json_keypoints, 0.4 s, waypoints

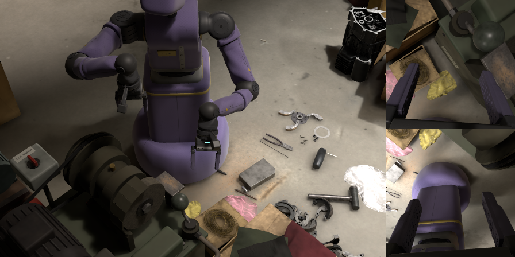R 427 -121 715, 0 0 -100, 0 -100 0, 68. L 517 99 531, 57 -9 -82, 6 -99 15, 68. Camera 1548 83 1854, -67 -1 -74, 1 100 -2
{"right": {"points": [427.7, -120.9, 834.7, 427.4, -77.0, 714.7, 427.5, -165.0, 714.7]}, "left": {"points": [448.4, 109.8, 629.7, 519.0, 55.7, 537.9, 514.1, 142.4, 525.0]}}

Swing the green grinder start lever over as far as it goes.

{"done": true}
